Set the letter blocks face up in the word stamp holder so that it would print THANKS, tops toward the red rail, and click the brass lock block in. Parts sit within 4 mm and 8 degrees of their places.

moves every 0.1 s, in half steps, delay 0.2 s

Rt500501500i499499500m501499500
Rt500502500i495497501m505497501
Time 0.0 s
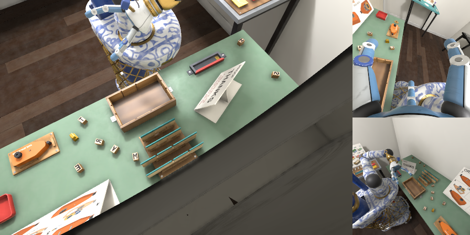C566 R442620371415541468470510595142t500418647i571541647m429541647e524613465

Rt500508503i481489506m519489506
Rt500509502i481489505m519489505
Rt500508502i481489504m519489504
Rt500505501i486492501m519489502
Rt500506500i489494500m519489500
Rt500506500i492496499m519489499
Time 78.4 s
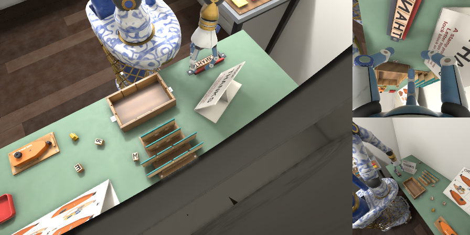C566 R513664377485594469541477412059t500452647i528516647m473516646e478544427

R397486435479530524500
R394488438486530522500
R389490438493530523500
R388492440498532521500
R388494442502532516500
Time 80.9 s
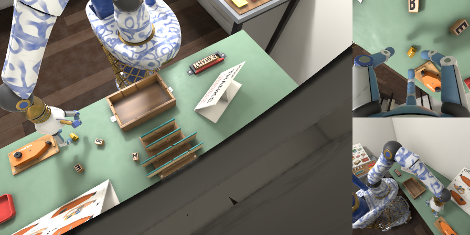C566 R394670315499600501433500425059t500452647i528516647m472516646e437563368

hold
hold
hold
R504506506
R506512511
R506520511
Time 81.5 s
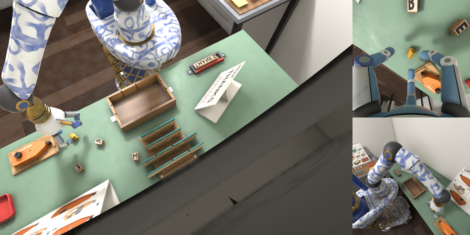C566 R394671315500600500433500426059t500452647i528516647m472516646e437564368

R504528506
R501530503
R502524501
R502514501
R500508500
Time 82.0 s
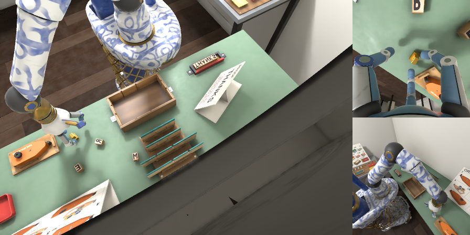C566 R395677317500600500433500426059t500452647i528516647m472516646e436565367

hold
hold
hold
Ri492496502m508495502
hold
Ri492496502m508495502
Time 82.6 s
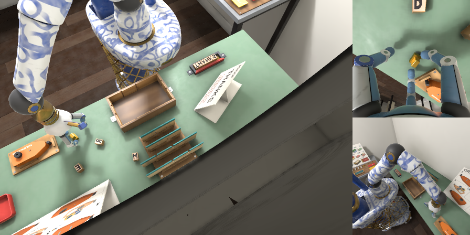C566 R395679317500600500433500426059t500452647i528516647m472516646e436566366

Ri490495500m509495500
Ri489494499m510494499
Ri489493498m510494498
Ri487493496m512494497
Ri487494495m514495495
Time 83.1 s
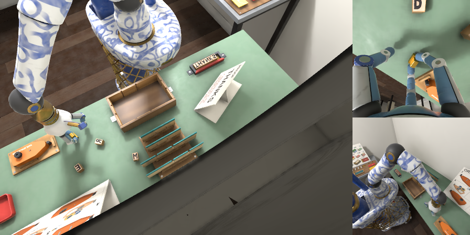C566 R395679317500600500433500426042t500452647i517510649m483509649e436566366

hold
Ri488497496m513498496
Ri488498496
hold
R502502501
R504496502
R506486502
R512474507496500494500
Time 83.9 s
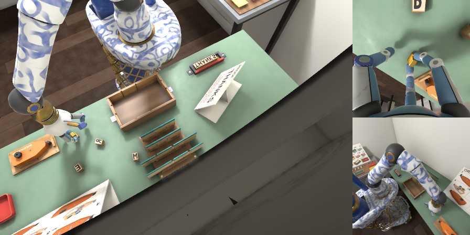C566 R395678317500600499433499426038t500452647i516506650m485506650e436565366

R523466512489500489500
R541460521480502481500
R559458529473506471500
R576458541472506464500
R589460546474506459500
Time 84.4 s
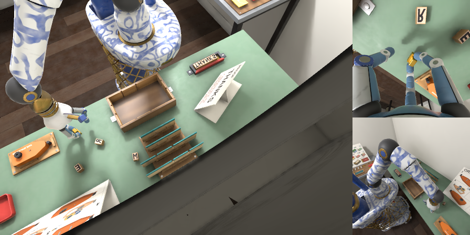C566 R401672319507599492433499426038t500452647i516506650m485505650e435559374

R601464549479506457500
R605470550485506457500
R607474551495504461500
R607478551503502462500
R611480551510500465500
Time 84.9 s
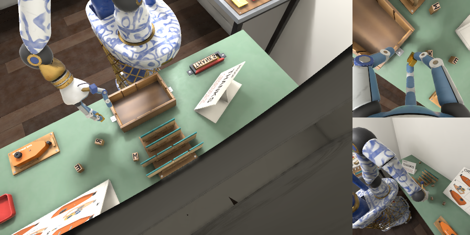C566 R423663329535589472429506430038t500452647i516506650m485505650e433547393

R610484553517498470500
R614486554523498477500
R613490556527496483500
R613492556532496490500
R611494557534494497500
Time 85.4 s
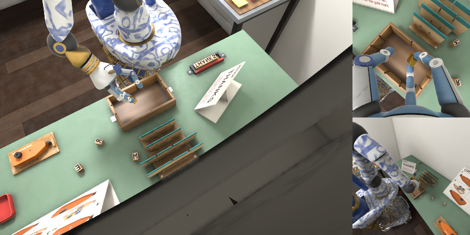C566 R454657344559577478433533433038t500452647i516506650m485506650e439544401

R610496559534494506500
R610498563534496512500
R608502563532498518500
R606504564528498522500
R606506568522498526500
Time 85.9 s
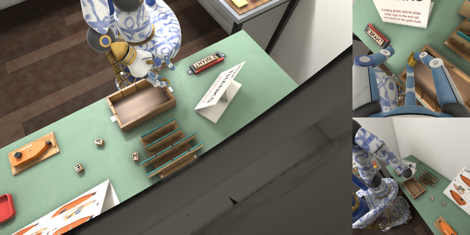C566 R480656359560580501435549442039t500452647i516506650m485506650e448541408

R605508570516500530500
R603512571510500532500
R598512571505502530500
R594514572498502530500
R590516570492504529500
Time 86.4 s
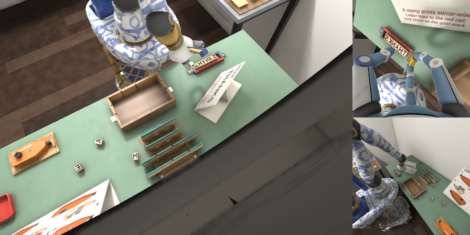C566 R509659379535592519422540451039t500452647i516506650m485506650e457541411

R587520567487506527500
R581522566483506525500
R563520557482504523500
R544516540482504516500
R529514525487504510500
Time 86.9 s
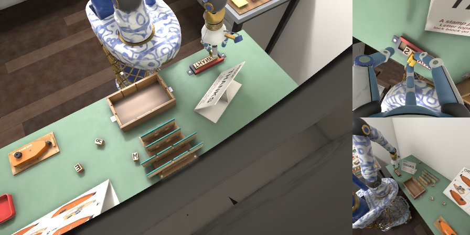C566 R530665396509599510414513452039t500452647i516506650m485506650e472544409

R518512514491502505500
R508508508
R503506503
hold
hold
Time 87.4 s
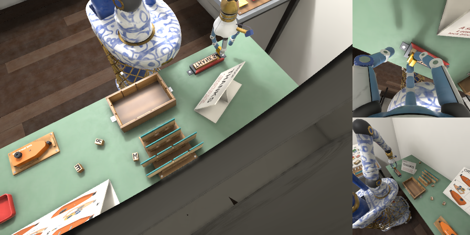C566 R538668402500600500412500452039t500452647i516506650m485505650e482547410

hold
R497506501
R497514501
R499516502
R500514500
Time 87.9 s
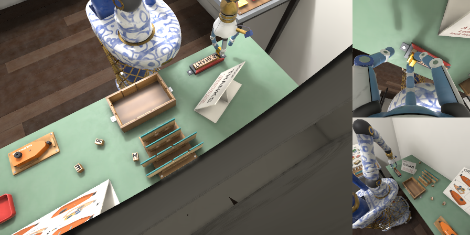C566 R538670402500600500412500453039t500452647i516506650m485505650e482547410

R498510499
R496508498
R494504498
R495502496
R495502496
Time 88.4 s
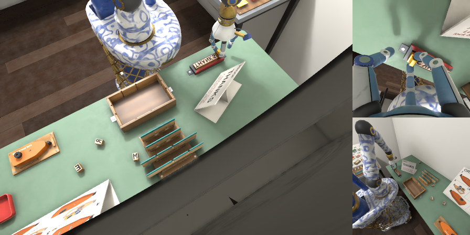C566 R537673402500600500412500452039t500452647i516506650m485505650e485548409

R496504498
R500508500
R500510500
R500510500
R499510502
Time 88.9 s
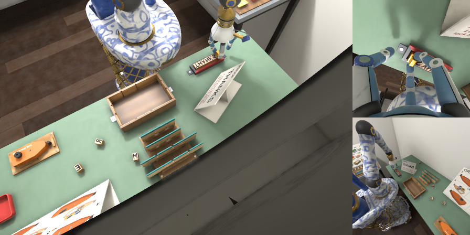C566 R536674402500600500412500453039t500452647i516506650m485505650e485549409

R502508501
R502506501
hold
hold
Ri508505501m490506501
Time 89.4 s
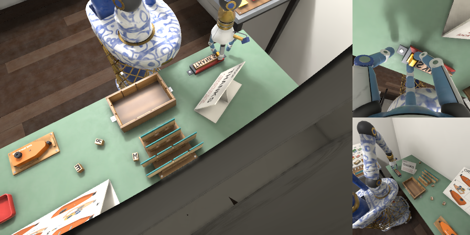C566 R537677402500600500412500453038t500452647i516505650m485505650e487550408

Ri509505500m492505499
Rm492504499
Ri510506500m490505499
Ri509505501m497501501
Ri505503502m502499501
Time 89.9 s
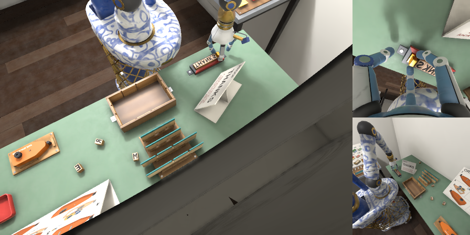C566 R537677402500600500412500453049t500452647i523509649m477510649e487550408

Ri497498502m504498501
Ri494498500m503500499
Ri494499498m504501498
Ri494500497m505502497
Ri493501497m507503497
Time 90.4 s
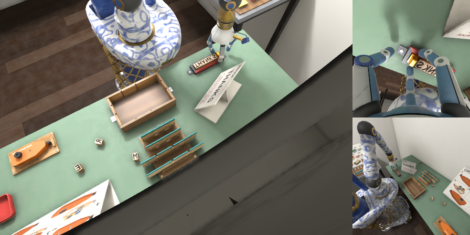C566 R537677402500600500412500453054t500451647i526511651m475511649e487550408

Ri491501496m510502496
Ri488500496m512501496
Ri484498495m509499498
R497496501i481496494m498498502
R497490501i480496493m495495503
R498484499502500501500i489496497m493495503
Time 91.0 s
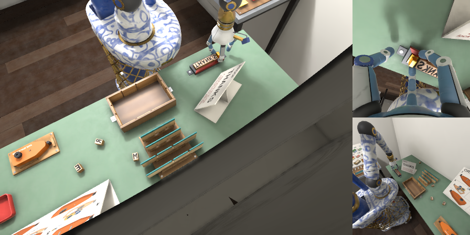C566 R537677402500600500412500452047t500451647i521512648m483512646e487550408

R497480501i497498501m492497503
R497478501i509500505m498501501
R500482500i519503505m502503499
R500490500i514504503m504504498
R500496500i505504499m502503498
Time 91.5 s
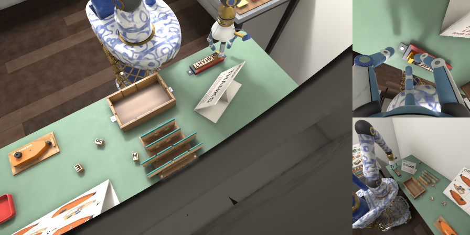C566 R536672402500600500412500452047t500451647i516508649m474508650e484548409

Ri498503497m500503498
hold
hold
Rt500520500i492496501m508496501
Rt500510504
Rt500510504i491496501m508496501
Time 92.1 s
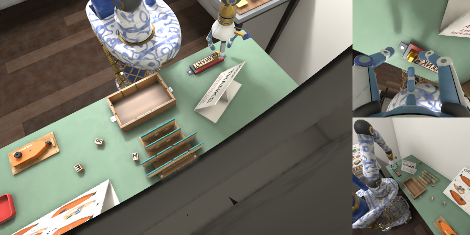C566 R536671402500600500412500452052t500451647i523513647m477513647e483548409

Rt500513502i489494498m511494498
Rt500518499i490495498
Rt500520497
Rt500517496
Ri499499499
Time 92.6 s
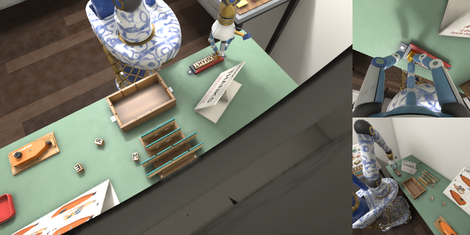C566 R536672402500600500412500452015t500475650i510506648m490506647e483548409

hold
Ri498499498
Ri498498498
hold
Ri498498499
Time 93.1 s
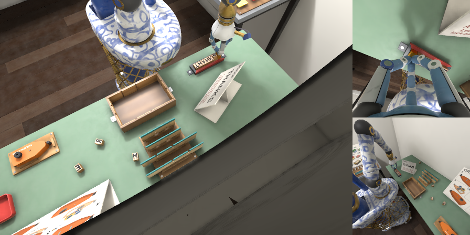C566 R536672402500600500412500452001t500491647i507504647m492505647e483548409

R500502500i497498499
R500506500
R502510501
R500510500i496497499
R499510502m501498500
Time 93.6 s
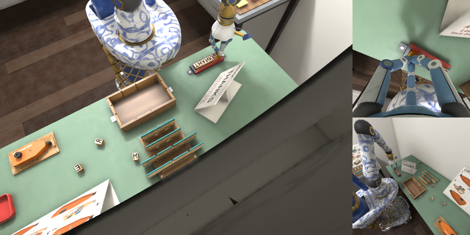C566 R537672402500600500412500452001t500491647i507504647m492505647e484548409

R498512504i493496498
R500514504i491496496m499497500
R500514504i489496495
R500516504i488496493m497496501
Ri486495492m496496501
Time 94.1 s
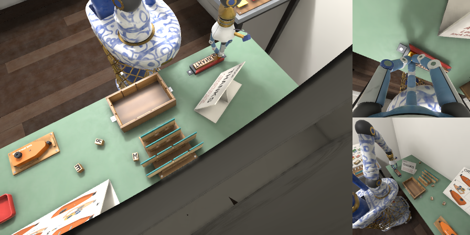C566 R537673401500600500412500452001t500492647i509504648m494505646e484548409

hold
Ri495500498m497500502
Ri493499497m496500503
Ri490499496m495500504
R500506506i487498494m492499504
R500502504i484497493m490498505
R500496504i482496492m488497505
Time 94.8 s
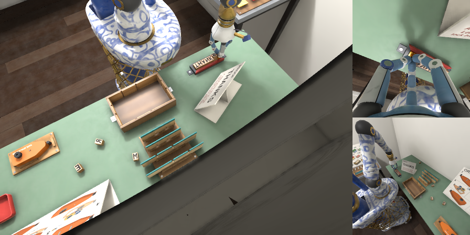C566 R537673401500600500412500452002t500492647i511505648m495505646e485548409

R498492506
Ri498497498m500500499
R499498502m505505497
Rm507502497
hold
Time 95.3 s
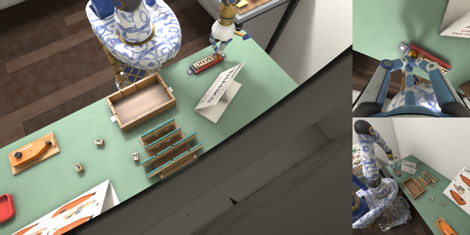C566 R537672402500600500412500452002t500491647i500505644m487502650e484548410

Rt500489499i508504500m492504500
Ri508504500m492504500
Rt500487499i508504499m492504499
Rt500483501i510505500m492505499
Rt500481502i510505501m492505500
